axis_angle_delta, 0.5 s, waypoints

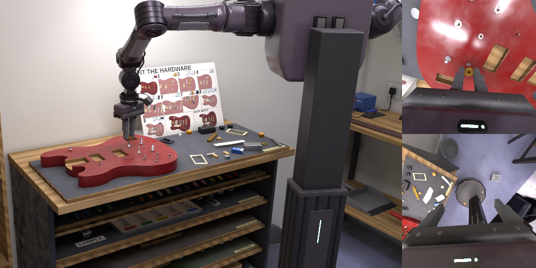R 305 -191 438, 0 1 -100, -51 -86 0, 110. L 276 574 104, 0 1 -100, -66 75 0, 20. Base. Camera -1466 696 714, 92 -21 -32, -20 -98 5

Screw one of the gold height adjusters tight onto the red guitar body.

right position: 0.0 0.0 0.0
left position: 0.0 0.0 -0.4; rotation: -0.48 0.88 -0.02 0.6; gripper: 0.0
